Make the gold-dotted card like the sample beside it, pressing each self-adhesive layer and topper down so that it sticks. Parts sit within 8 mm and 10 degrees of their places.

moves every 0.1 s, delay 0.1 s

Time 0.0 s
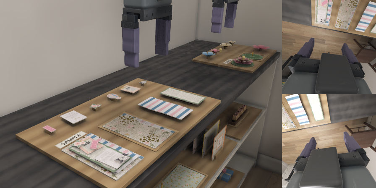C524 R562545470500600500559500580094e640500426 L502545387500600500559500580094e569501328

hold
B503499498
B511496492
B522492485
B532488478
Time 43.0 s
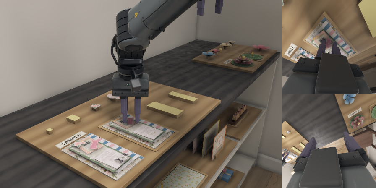C524 R570545555500600500584500555094e628500486 L492600425500600500600500498024e533491368

hold
L500500500500500500476
hold
hold
hold
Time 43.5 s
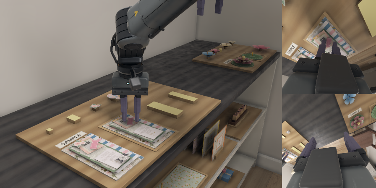C524 R570545555500600500584500555094e628500486 L491600425500600500600500498021e533491368

hold
hold
L500501500
L500504500
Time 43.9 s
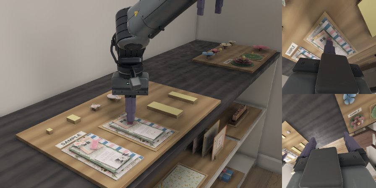C524 R570545555500600500584500555094e628500486 L491600425500600500600500498000e533491368

L500506501
L500507501
L500507500
hold
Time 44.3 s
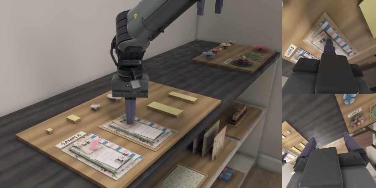C524 R570545554500600500584500555094e628500486 L491602425500600500600500498000e532492368

hold
L500493499
L501480502500499500540
L502473518500494500540
L504475535500488500540
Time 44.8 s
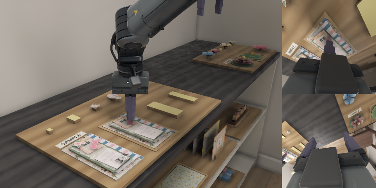C524 R570545555500600500584500555094e628500486 L492597425500600500600500498000e534491367

L505485547500484500540
L505495552500482500540
L506499553500482500540
L507499553500482500530
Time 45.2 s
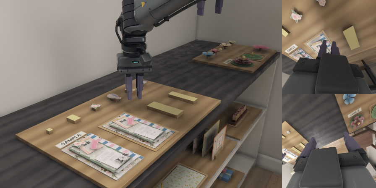C524 R570545555500600500584500555094e628500486 L494590444500600500598500521026e538496378

L506499553500482500500
L505499553500482501500
L506499553500482501500
L506499553500481500500
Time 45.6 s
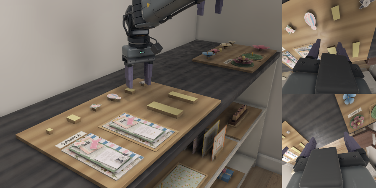C524 R570545555500600500584500555094e628500486 L497590468500600500588500547056e536500394

L506499553500482500500
L506499551500483500500
L505501543500485500500
L504502535501488500500
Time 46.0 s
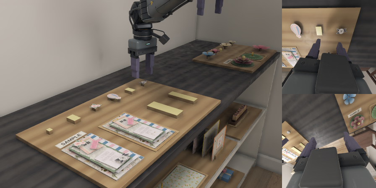C524 R570545555500600500584500555094e628500486 L500590491500600500571500570056e532501413

L502505522501492500500
L502506511500496500500
L501504504
hold
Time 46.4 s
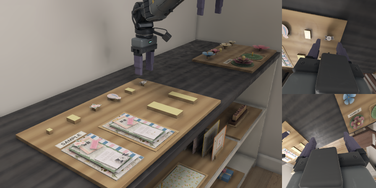C524 R570545555500600500584500555094e628500486 L502592502500600500561500579056e531500425

hold
hold
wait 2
L499501499
hold
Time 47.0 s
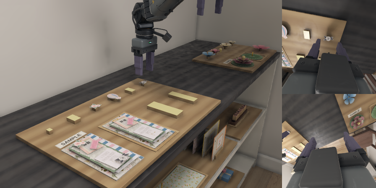C524 R570545555500600500584500555094e628500486 L502592502500600500561500579056e531500425

hold
hold
L501507500500499500500
L501515500
